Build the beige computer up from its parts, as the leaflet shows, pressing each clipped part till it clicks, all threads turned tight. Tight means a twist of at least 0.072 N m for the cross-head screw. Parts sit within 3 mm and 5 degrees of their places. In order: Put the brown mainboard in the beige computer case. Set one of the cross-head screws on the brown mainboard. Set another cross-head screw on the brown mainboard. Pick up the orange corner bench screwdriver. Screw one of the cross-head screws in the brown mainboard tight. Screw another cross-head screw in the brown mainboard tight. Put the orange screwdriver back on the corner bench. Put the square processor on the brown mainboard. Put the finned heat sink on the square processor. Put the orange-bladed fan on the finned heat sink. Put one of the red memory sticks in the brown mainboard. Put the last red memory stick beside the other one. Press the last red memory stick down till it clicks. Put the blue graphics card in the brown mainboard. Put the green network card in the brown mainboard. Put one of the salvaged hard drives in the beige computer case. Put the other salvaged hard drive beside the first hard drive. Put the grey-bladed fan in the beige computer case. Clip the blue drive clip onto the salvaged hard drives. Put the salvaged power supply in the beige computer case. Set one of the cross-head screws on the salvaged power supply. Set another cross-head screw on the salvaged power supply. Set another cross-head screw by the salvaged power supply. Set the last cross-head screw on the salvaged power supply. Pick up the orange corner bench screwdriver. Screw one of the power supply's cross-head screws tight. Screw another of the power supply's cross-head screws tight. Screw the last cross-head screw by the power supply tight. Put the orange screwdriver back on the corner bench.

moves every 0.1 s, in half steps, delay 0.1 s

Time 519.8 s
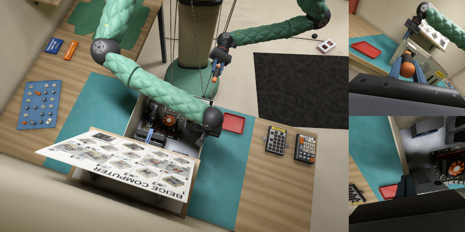C569 R535747321500600500404500529003e430680393 L553745403471500404412460527028e691727480

hold
L497498501
hold
L495498497500500500500
L494496494499500497500
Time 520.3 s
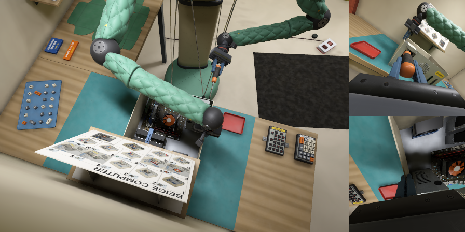C569 R535747321500600500404500529003e430680393 L553745403471500404412460527028e691728480

L496496492489500463500
L498498496476502421500e503488463
L498498496467502395500
L497496498466500390500e501486455
L497496498466500385500
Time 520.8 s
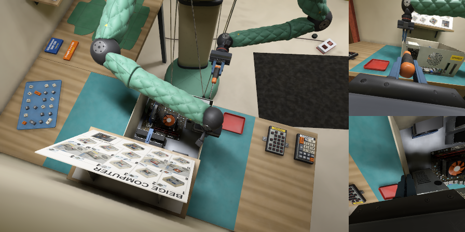C569 R535747321500600500404500529003e430680393 L553745402471500404406518529028e691726476

L497496498465500387500e500484457
L497496498465500387500
L497496498467500388500e499484458
L497496498465502387500
L498496496464502389500e500482457
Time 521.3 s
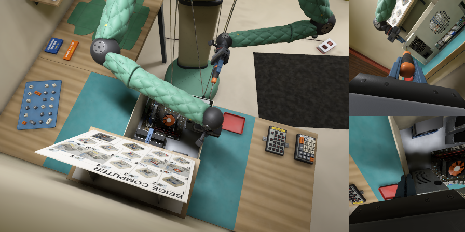C569 R535747321500600500404500529003e430680393 L553745402472501404470595509028e691723467

L497496498464502389500
L497496498464500386500e498482457
L495496497465500384500
L495496497465502387500e498482457
L495496497465502387500
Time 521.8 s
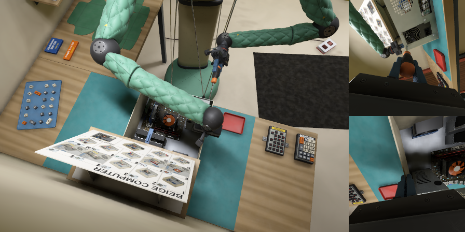C569 R535747321500600500404500529003e430680393 L553745402472500404565574481028e691720459

L495496497465502387500e496480456
L495496497465502387500
L495496497465502387500e496476456
L495496497464502389500
L495498497465502387500e494476455
